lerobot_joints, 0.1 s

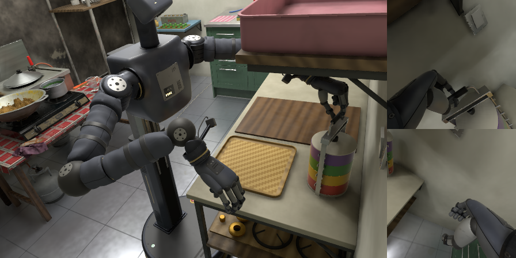R joints 54 62 -45 116 -126 81 -136, 539 -295 245, 0 0 -100, 100 0 0, 47, tips 15 16 124, 21 78 125, 4 79 125, -12 79 122, -28 81 109. L joints 80 39 -74 94 40 -60 55, 698 141 304, 35 -8 -93, -93 12 -35, 4, tips 16 -32 124, 16 -57 126, 7 -45 63, -10 -43 56, -22 -42 51. Torso joints 776. Base. Camera 858 -731 833, -56 62 -55, 79 60 -14
{"right_j1.pos": 54.2, "right_j2.pos": 61.9, "right_j3.pos": -45.2, "right_j4.pos": 115.9, "right_j5.pos": -125.6, "right_j6.pos": 81.2, "right_j7.pos": -136.0, "right_grip.pos": 49, "right_thumb_x.pos": 15.2, "right_thumb_y.pos": 15.9, "right_thumb_z.pos": 124.1, "right_index_x.pos": 21.0, "right_index_y.pos": 78.0, "right_index_z.pos": 125.2, "right_middle_x.pos": 4.0, "right_middle_y.pos": 78.6, "right_middle_z.pos": 125.1, "right_ring_x.pos": -12.4, "right_ring_y.pos": 79.2, "right_ring_z.pos": 121.7, "right_little_x.pos": -27.5, "right_little_y.pos": 80.7, "right_little_z.pos": 109.4, "left_j1.pos": 80.3, "left_j2.pos": 38.7, "left_j3.pos": -73.9, "left_j4.pos": 93.7, "left_j5.pos": 39.9, "left_j6.pos": -60.0, "left_j7.pos": 54.7, "left_grip.pos": 4, "left_thumb_x.pos": 15.7, "left_thumb_y.pos": -32.1, "left_thumb_z.pos": 124.3, "left_index_x.pos": 15.8, "left_index_y.pos": -57.4, "left_index_z.pos": 125.8, "left_middle_x.pos": 6.5, "left_middle_y.pos": -44.7, "left_middle_z.pos": 63.2, "left_ring_x.pos": -9.9, "left_ring_y.pos": -43.2, "left_ring_z.pos": 55.6, "left_little_x.pos": -21.7, "left_little_y.pos": -42.0, "left_little_z.pos": 50.9, "t1.pos": 775.8, "forward.pos": 0.0, "left.pos": 0.0, "turn_left.pos": 0.0}

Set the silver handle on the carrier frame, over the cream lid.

{"right_j1.pos": 54.1, "right_j2.pos": 61.9, "right_j3.pos": -45.2, "right_j4.pos": 115.9, "right_j5.pos": -125.6, "right_j6.pos": 81.1, "right_j7.pos": -136.0, "right_grip.pos": 50, "right_thumb_x.pos": 15.3, "right_thumb_y.pos": 15.6, "right_thumb_z.pos": 124.1, "right_index_x.pos": 21.0, "right_index_y.pos": 78.1, "right_index_z.pos": 125.2, "right_middle_x.pos": 4.1, "right_middle_y.pos": 78.6, "right_middle_z.pos": 124.9, "right_ring_x.pos": -12.5, "right_ring_y.pos": 79.0, "right_ring_z.pos": 121.7, "right_little_x.pos": -27.5, "right_little_y.pos": 80.6, "right_little_z.pos": 109.4, "left_j1.pos": 79.9, "left_j2.pos": 38.7, "left_j3.pos": -74.0, "left_j4.pos": 93.9, "left_j5.pos": 39.5, "left_j6.pos": -59.9, "left_j7.pos": 55.0, "left_grip.pos": 0, "left_thumb_x.pos": 17.3, "left_thumb_y.pos": -46.8, "left_thumb_z.pos": 119.5, "left_index_x.pos": 18.3, "left_index_y.pos": -42.7, "left_index_z.pos": 120.5, "left_middle_x.pos": 6.5, "left_middle_y.pos": -44.7, "left_middle_z.pos": 63.1, "left_ring_x.pos": -10.0, "left_ring_y.pos": -43.5, "left_ring_z.pos": 55.4, "left_little_x.pos": -21.0, "left_little_y.pos": -41.1, "left_little_z.pos": 51.5, "t1.pos": 775.8, "forward.pos": 0.0, "left.pos": 0.0, "turn_left.pos": 0.0}
